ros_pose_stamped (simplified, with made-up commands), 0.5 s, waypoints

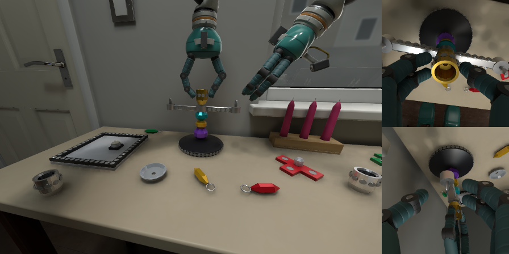R 564 -76 175, 11 56 -82, -98 20 0, 43, tips 0 -31 145, 12 29 147, -12 30 147. L 572 52 169, -2 0 -100, 11 -99 -1, 35, tips 0 27 145, 12 -25 146, -12 -25 146. Base. Head 10 20. Camera 189 16 204, 93 16 -34, 17 -98 0
right_pose: {position: {x: 0.5643, y: -0.0764, z: 0.1748}, orientation: {x: -0.605, y: 0.739, z: 0.190, w: 0.229}}
right_gripper: {position: 0.0433}
right_thumb: {thumb_x: 0.0000, thumb_y: -0.0310, thumb_z: 0.1454}
right_index: {index_x: 0.0115, index_y: 0.0292, index_z: 0.1470}
right_middle: {middle_x: -0.0115, middle_y: 0.0296, middle_z: 0.1468}
left_pose: {position: {x: 0.5716, y: 0.0518, z: 0.1690}, orientation: {x: -0.998, y: -0.054, z: 0.010, w: 0.002}}
left_gripper: {position: 0.0346}
left_thumb: {thumb_x: 0.0000, thumb_y: 0.0266, thumb_z: 0.1453}
left_index: {index_x: 0.0115, index_y: -0.0250, index_z: 0.1460}
left_middle: {middle_x: -0.0115, middle_y: -0.0252, middle_z: 0.1464}
base: {forward: 0.0000, left: 0.0000, turn_left: 0.000}
head: {pan: 0.174, tilt: 0.348}

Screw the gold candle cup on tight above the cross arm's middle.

right_pose: {position: {x: 0.5652, y: -0.0762, z: 0.1750}, orientation: {x: -0.605, y: 0.738, z: 0.189, w: 0.231}}
right_gripper: {position: 0.0429}
right_thumb: {thumb_x: 0.0000, thumb_y: -0.0306, thumb_z: 0.1461}
right_index: {index_x: 0.0115, index_y: 0.0287, index_z: 0.1469}
right_middle: {middle_x: -0.0115, middle_y: 0.0297, middle_z: 0.1467}
left_pose: {position: {x: 0.5711, y: 0.0517, z: 0.1694}, orientation: {x: -0.817, y: -0.577, z: 0.005, w: -0.001}}
left_gripper: {position: 0.0347}
left_thumb: {thumb_x: 0.0000, thumb_y: 0.0267, thumb_z: 0.1453}
left_index: {index_x: 0.0115, index_y: -0.0251, index_z: 0.1460}
left_middle: {middle_x: -0.0115, middle_y: -0.0248, middle_z: 0.1463}
base: {forward: 0.0001, left: 0.0000, turn_left: 0.000}
